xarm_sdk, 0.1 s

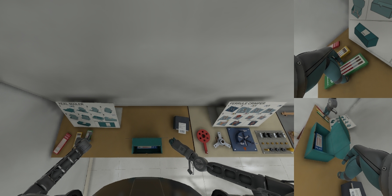R 173 -198 878, 32 7 -94, 51 83 24, 16, tips 15 25 124, 15 69 126, 6 43 74, -10 40 66. L 186 522 776, 0 0 -100, -15 -99 0, 25, tips 15 -19 124, 15 -74 125, 7 -44 65, -10 -41 58. Base. Head 0 69. Camera 216 0 1695, 36 0 -93, 0 -100 0
right.set_servo_cartesian([173.4, -197.9, 878.0, 165.9, 13.4, 145.1])
right.set_gripper_position(146)
right.move_thumb(15.0, 24.7, 124.1)
right.move_index(15.1, 69.3, 125.6)
right.move_middle(6.5, 43.0, 73.8)
right.move_ring(-10.3, 40.2, 66.2)
left.set_servo_cartesian([186.2, 522.0, 775.9, 180.0, -0.2, -8.8])
left.set_gripper_position(219)
left.move_thumb(14.9, -19.2, 124.3)
left.move_index(15.0, -73.8, 125.4)
left.move_middle(6.6, -44.0, 65.3)
left.move_ring(-10.0, -40.9, 57.8)
base.move(0.0, 0.0, 0.0)
head.move(0.0, 68.7)

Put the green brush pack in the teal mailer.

right.set_servo_cartesian([173.3, -198.0, 878.1, 165.9, 13.4, 145.1])
right.set_gripper_position(144)
right.move_thumb(15.0, 24.8, 124.0)
right.move_index(14.9, 68.9, 125.6)
right.move_middle(6.4, 43.3, 73.7)
right.move_ring(-10.3, 40.2, 65.9)
left.set_servo_cartesian([185.1, 518.0, 804.9, 179.9, 0.3, -9.8])
left.set_gripper_position(89)
left.move_thumb(15.9, -30.4, 122.9)
left.move_index(16.3, -61.9, 123.5)
left.move_middle(6.6, -45.0, 63.3)
left.move_ring(-9.9, -41.9, 55.8)
